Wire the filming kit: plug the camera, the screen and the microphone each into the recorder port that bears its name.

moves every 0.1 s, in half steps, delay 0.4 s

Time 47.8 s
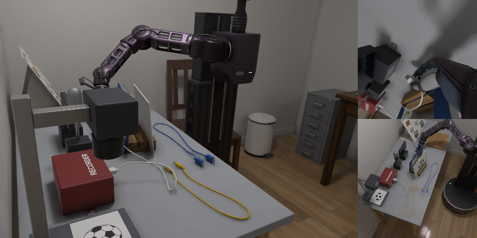C520 R429596505524516404490599514008t514528606i518550606m503548606r490546602l477543592e463528582

hold
R503498497
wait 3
R498506483496498501500
R495514464491498502500
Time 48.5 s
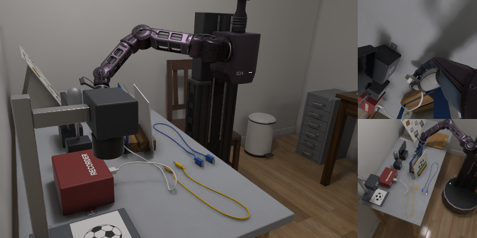C520 R429596505524517404489598514008t514528606i518550606m503548606r490546602l477543592e463527582

R491524444489498499500
R488528438486498496500
R489526445490500495500
R491518463495500497500
R495508483
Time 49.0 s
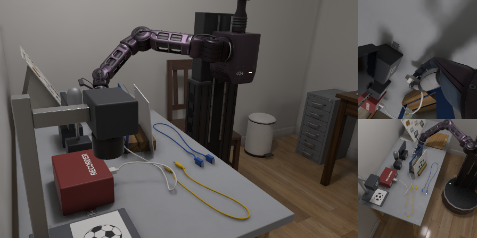C520 R428597502524514404489599512008t514528606i518550606m503548606r490546602l477543592e462530580

hold
hold
hold
hold
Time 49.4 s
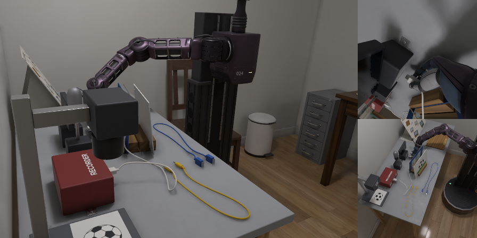C520 R426602492525507404492600505008t514528606i518550606m503548606r490546602l477543592e461540572

hold
R508496503498504501500
R511492506496506501500
R507496505
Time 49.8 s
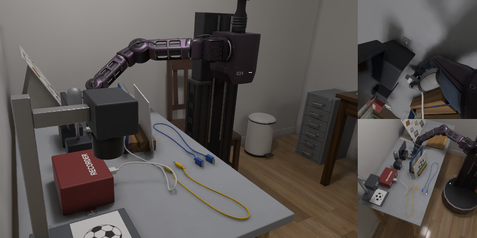C520 R425602491525507404492600505008t514528606i518550606m503548606r490546602l477543592e461541571

R497500497
R491504492
R489502491
R493500495
R496498495
